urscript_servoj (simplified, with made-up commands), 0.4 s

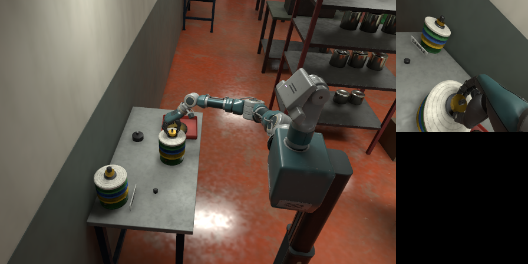R joints 26 65 -25 66 89 -52 -37, 555 -510 191, 1 -1 -100, 96 29 1, 33, tips 13 17 124, 24 66 126, 6 66 126, -10 41 57, -22 41 52. Torso joints 857. Base. Camera 315 764 1246, 6 -78 -63, -99 -13 6
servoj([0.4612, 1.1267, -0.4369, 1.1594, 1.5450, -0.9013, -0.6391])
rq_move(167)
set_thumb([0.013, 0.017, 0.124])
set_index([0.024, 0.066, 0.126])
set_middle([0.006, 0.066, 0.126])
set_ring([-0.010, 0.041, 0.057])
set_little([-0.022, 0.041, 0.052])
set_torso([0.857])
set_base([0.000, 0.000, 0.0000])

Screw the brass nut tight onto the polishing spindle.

servoj([0.3877, 1.1979, -0.4872, 1.3416, 1.2141, -0.7670, 0.0353])
rq_move(205)
set_thumb([0.019, 0.029, 0.122])
set_index([0.022, 0.054, 0.123])
set_middle([0.006, 0.055, 0.122])
set_ring([-0.010, 0.043, 0.056])
set_little([-0.021, 0.041, 0.051])
set_base([0.000, 0.000, 0.0001])
